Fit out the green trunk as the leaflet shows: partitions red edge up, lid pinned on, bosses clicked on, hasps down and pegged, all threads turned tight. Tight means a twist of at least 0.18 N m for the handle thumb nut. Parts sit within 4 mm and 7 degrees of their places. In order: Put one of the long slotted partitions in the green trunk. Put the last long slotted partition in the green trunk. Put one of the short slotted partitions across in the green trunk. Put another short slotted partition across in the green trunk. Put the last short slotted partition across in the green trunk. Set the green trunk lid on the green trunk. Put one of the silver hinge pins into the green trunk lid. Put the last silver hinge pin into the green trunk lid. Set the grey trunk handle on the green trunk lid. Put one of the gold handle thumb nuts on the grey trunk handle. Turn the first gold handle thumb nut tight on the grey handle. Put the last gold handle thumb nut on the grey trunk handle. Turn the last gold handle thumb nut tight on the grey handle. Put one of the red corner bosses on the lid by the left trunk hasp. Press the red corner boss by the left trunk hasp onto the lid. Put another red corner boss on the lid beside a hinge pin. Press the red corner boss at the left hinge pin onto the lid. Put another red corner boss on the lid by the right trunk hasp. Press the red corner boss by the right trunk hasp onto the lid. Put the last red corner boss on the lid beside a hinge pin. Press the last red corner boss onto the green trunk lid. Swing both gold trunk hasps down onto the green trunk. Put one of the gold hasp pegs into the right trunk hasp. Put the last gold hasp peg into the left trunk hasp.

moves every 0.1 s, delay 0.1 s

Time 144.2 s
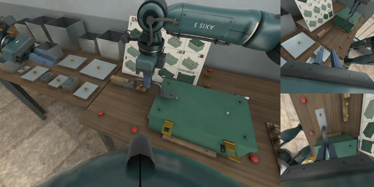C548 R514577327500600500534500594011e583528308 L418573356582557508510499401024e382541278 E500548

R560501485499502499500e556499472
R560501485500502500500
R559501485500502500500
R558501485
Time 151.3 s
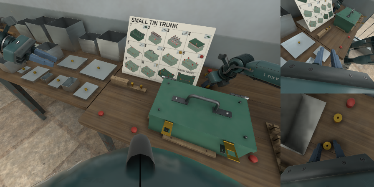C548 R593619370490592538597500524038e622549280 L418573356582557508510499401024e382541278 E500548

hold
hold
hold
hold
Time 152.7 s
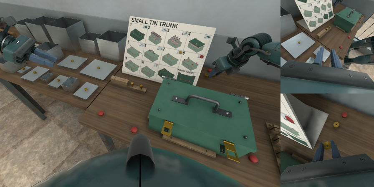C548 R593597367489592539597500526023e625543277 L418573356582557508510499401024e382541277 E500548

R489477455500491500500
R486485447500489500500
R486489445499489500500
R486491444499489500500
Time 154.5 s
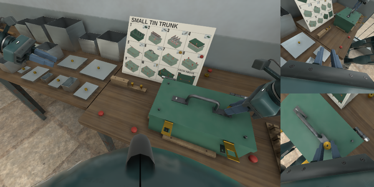C548 R578587308475592531579501561023e639536232 L418573356582557508510499401024e382541278 E500548

R500503501
R500505501
R500506501
R500505500
R500503500
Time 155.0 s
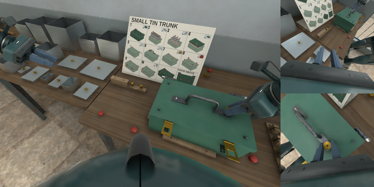C548 R578589308475592531579501562023e639536233 L418573356582557508510499401024e382541278 E500548

hold
hold
R500501500501500500510
R500501500501500500508
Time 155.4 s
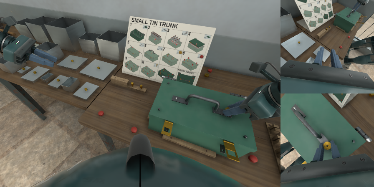C548 R578589308475592531579501562023e639536233 L418573356582557508510499401024e382541278 E500548

hold
hold
R500500500494500496500
R500500501485500490500
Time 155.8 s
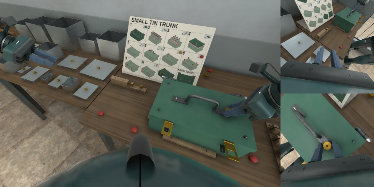C548 R578589308475591532579500562031e639536232 L418573356582557508510499401024e382541278 E500548

R500501501480500485500e494503557 Le499500500
R501502498478500483500
R503501497484489485500
R501501497493468492500
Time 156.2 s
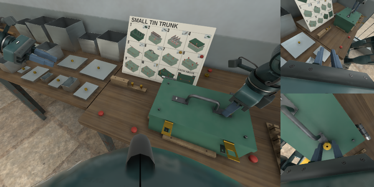C548 R579590308496600503577501563031e636537253 L418573356582557508510499401024e382541277 E500548

R501500499499453498500
R501500500500448500500
R500500500500448500500
R499500500500448500500e501497501
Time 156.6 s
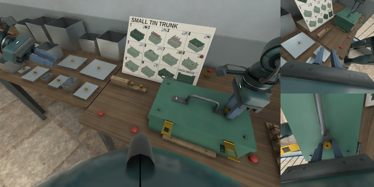C548 R579590308500600499519501598031e635537258 L418573356582557508510499401024e382541278 E500548

R500500500500449500500
R500500501500449501500
R500501500500448500500
R500500500500448500500
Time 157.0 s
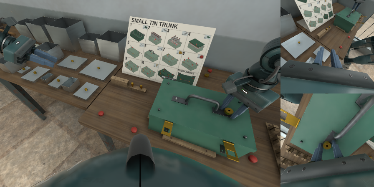C548 R579590308500600499453501588031e635537258 L418573356582557508510499401024e382541278 E500548

R500499500500448500500
R500500500500448500500
R500501500500448500500
R500500500500449500500e501498500
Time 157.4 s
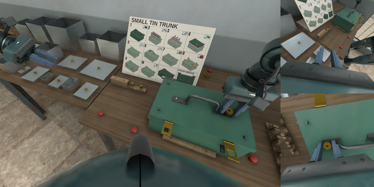C548 R579590308500600499402500519031e635538258 L418573356582557508510499401024e382541278 E500548

R500499500500449500500
R500500500500448500500
R500500500500460500469
R500500500500480500500
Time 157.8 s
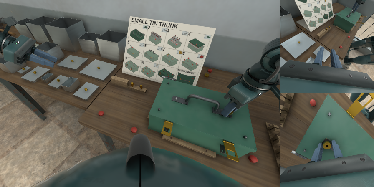C548 R579590308500600500416499446031e635538258 L418573356582557508510499401024e382541278 E500548

hold
hold
hold
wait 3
R500501500500523500500
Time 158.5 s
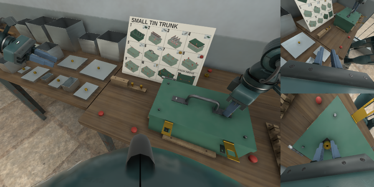C548 R579590308500600500421499438023e635538258 L418573356582557508510499401024e382541278 E500548

R500502500500546500500
R500502500500554500500e500498501
R500502500500555500500
R500502500500555500500
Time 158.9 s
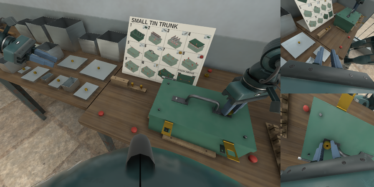C548 R579590308500600500403500478023e635538258 L418573356582557508510499401024e382541278 E500548

R500502500500555500500
R500502500500555500500
R500502500500555500500
R500502500500555500500e500498500 Le500501500
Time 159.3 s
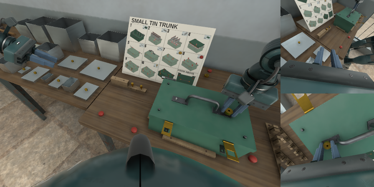C548 R579591308500600500417500556023e635538258 L418574356582557508510499401024e382541278 E500548

R500502500500555500500
R500502500499555500500
R500502500500555500500
R500502500500556500500
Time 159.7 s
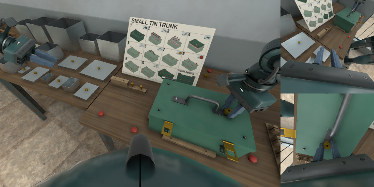C548 R579591308500600499495501600023e635538259 L418574356582557508510499401024e382541278 E500548

R500502500500556500500
R500502500500555500500e501498500
R500502500500554500500
R500502500500555500500
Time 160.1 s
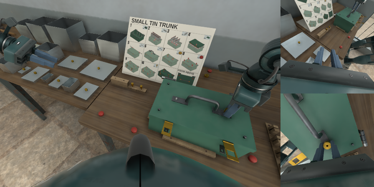C548 R579591308500600499571501571023e635538258 L418574356582557508510499401024e382541278 E500548

R500502500500555500500
R500502500500555500500
R500502500500556500500
R500502500500555500500e501498500
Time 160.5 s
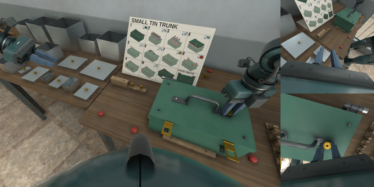C548 R579591308500600499600500507023e635538258 L418574356582557508510499401024e382541278 E500548

R500502500500555500500
R500502500500555500500
R500502500500555500500
R500502500500555500500
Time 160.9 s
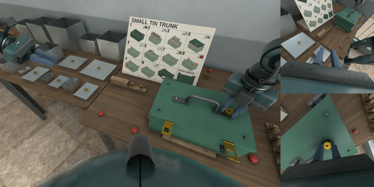C548 R579590308499600499573500431023e635538258 L418574356582557508510499401024e382541278 E500548

R500502500500555500500
R500502500500555500500e501498500
R500502500500551500500
R500502500500532500500
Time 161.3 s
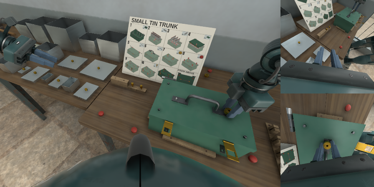C548 R579591308500600499498499400023e635538258 L418574356582557508510499401024e382541278 E500548

R500502500500511500500
hold
hold
R500502500500500500510
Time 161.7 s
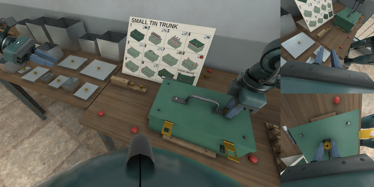C548 R579591308500600500461500408023e635538258 L418574356582557508510499401024e382541278 E500548

R500502500500500500506
hold
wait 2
R500500500
R500499500500496500500
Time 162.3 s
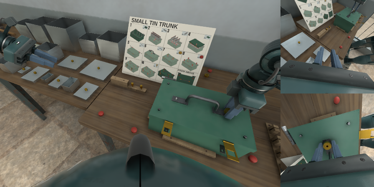C548 R579591308500600500461499408029e635538258 L418574356582557508510499401024e382541277 E500548

R500499500500476500500
R500500500500455500500
R500501500500446500500
R500500500500445500500
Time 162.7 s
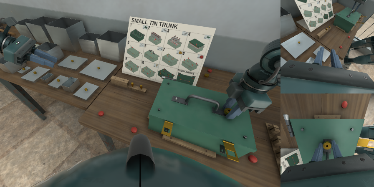C548 R579591308499600499495499400029e635538258 L418574356582557508510499401024e382541278 E500548

R500500500500445500500e500498501
R500500500500444500500
R500500500500445500500
R500500500500445500500
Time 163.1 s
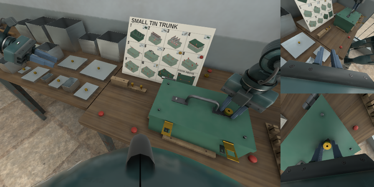C548 R579591308499600499571500430029e635538258 L418574356582557508510499401024e382541278 E500548

R500500500500444500500
R500500500500444500500
R500500500500444500500e501498500
R500500500500444500500
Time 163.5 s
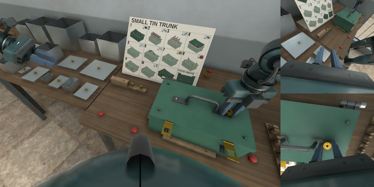C548 R579591307500600498600500495029e635538258 L418574356582557508510499401024e382541278 E500548

R500500500500444500500
R500500500500444500500
R500500500500444501500
R500500500500444501500
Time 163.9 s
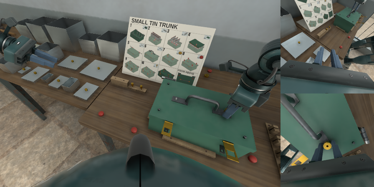C548 R579591308500600499561501579029e635538259 L418574356582557508510499401024e382541278 E500548

R501500500500444500500e501497500
R500500500500445500500
R500500500500444500500
R500500500500444500500
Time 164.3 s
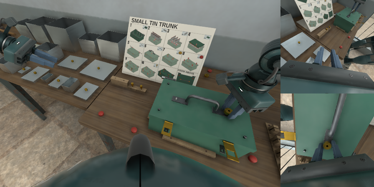C548 R579591308500600499482501598029e635538258 L418574356582557508510499401024e382541278 E500548

R500500500500444500500
R500500500500444500500
R500500500500444500500
R500500500500445500500e501498500
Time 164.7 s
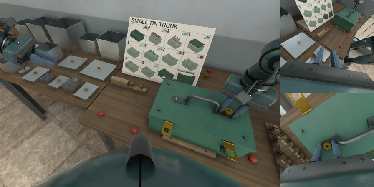C548 R579591308500600499420501560029e635538258 L418574356582557508510499401024e382541278 E500548

R500500500500445500500
R500500500500448500471
R500500500500467500500
R500500500500489500500
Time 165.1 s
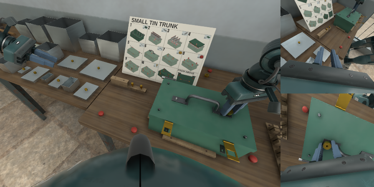C548 R579591308500600499402500481027e635538258 L418573356582557508510499401024e382541278 E500548

hold
R500500500500504500500
R500500500500523500500
R500500500500544500500
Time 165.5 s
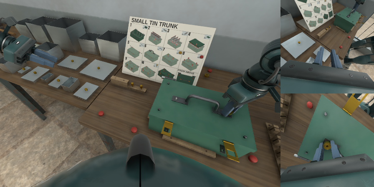C548 R579591308500600499406500465023e635538258 L418573356582557508510499401024e382541278 E500548

R500500500500554500500e500498501
R500500500500556500500
R500500500500556500500
R500500500500556500500
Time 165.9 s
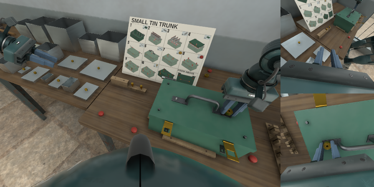C548 R579591308500600499404500527023e635538258 L418574356582557508510499401024e382541278 E500548

R500500500500556500500
R500500500500556500500e501498500
R500500500500555500500
R500500500500556500500
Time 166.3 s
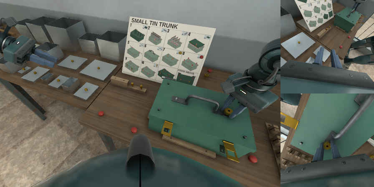C548 R579591308500600499467501594023e635538258 L418574356582557508510499401024e382541278 E500548

R500500500500556500500
R500500500500556500500
R500500500500556500500
R500500500500556500500e501497500
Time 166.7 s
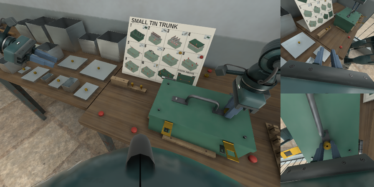C548 R579591308500600499548501588023e635538258 L418574356582557508510499401024e382541278 E500548

R500500500500556500500
R500500500500556500500
R500500500500557500500
R500500500500556500500
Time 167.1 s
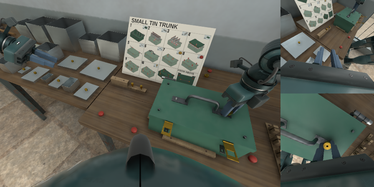C548 R579591308500600499598501522023e635538258 L418574356582557508510499401024e382541278 E500548

R500500500500556500500
R500500500500555500500e501498500
R500500500500555500500
R500500500500556500500
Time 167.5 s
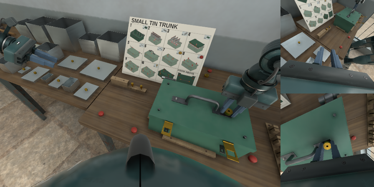C548 R579591308500600499581500442023e635538258 L418574356582557508510499401024e382541278 E500548

R500500500500557500500
R500500500500557500500
R500500500500556500500e501498500
R500500500500552500500
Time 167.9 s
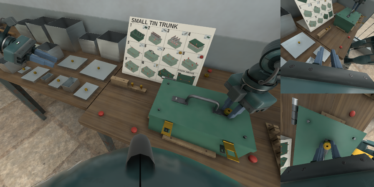C548 R579591308500600499509500400023e635538258 L418574356582557508510499401024e382541278 E500548

R500500500500532500500
R500500500500511500500
hold
hold
